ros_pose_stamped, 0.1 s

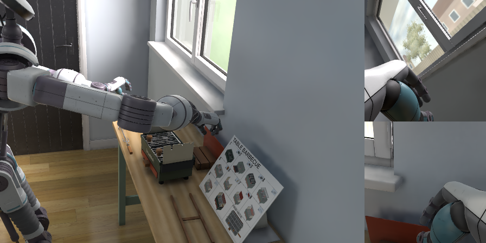R 876 -141 217, 28 40 -88, 95 -23 20, 17, tips 21 39 153, 30 76 155, 6 76 154. L 654 549 183, 60 41 -69, -56 -39 -73, 20, tips 21 -38 153, 30 -78 155, 6 -78 155. Base. Camera 43 -1601 1053, 38 82 -43, 92 -39 7
right_pose: {position: {x: 0.8756, y: -0.1415, z: 0.2173}, orientation: {x: -0.745, y: -0.619, z: -0.241, w: 0.067}}
right_gripper: {position: 0.0165}
right_thumb: {thumb_x: 0.0214, thumb_y: 0.0395, thumb_z: 0.1533}
right_index: {index_x: 0.0298, index_y: 0.0765, index_z: 0.1546}
right_middle: {middle_x: 0.0059, middle_y: 0.0763, middle_z: 0.1542}
left_pose: {position: {x: 0.6537, y: 0.5490, z: 0.1828}, orientation: {x: -0.813, y: 0.427, z: -0.186, w: 0.350}}
left_gripper: {position: 0.0196}
left_thumb: {thumb_x: 0.0209, thumb_y: -0.0379, thumb_z: 0.1529}
left_index: {index_x: 0.0298, index_y: -0.0779, index_z: 0.1547}
left_middle: {middle_x: 0.0063, middle_y: -0.0778, middle_z: 0.1546}
base: {forward: 0.0000, left: 0.0000, turn_left: 0.000}

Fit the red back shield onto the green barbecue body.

right_pose: {position: {x: 0.8935, y: -0.1115, z: 0.2052}, orientation: {x: -0.736, y: -0.626, z: -0.243, w: 0.091}}
right_gripper: {position: 0.0160}
right_thumb: {thumb_x: 0.0212, thumb_y: 0.0396, thumb_z: 0.1533}
right_middle: {middle_x: 0.0059, middle_y: 0.0767, middle_z: 0.1543}
left_pose: {position: {x: 0.6539, y: 0.5490, z: 0.1834}, orientation: {x: -0.813, y: 0.427, z: -0.186, w: 0.350}}
left_gripper: {position: 0.0200}
left_thumb: {thumb_x: 0.0218, thumb_y: -0.0376, thumb_z: 0.1528}
left_index: {index_x: 0.0298, index_y: -0.0786, index_z: 0.1542}
base: {forward: 0.0002, left: 0.0000, turn_left: 0.000}
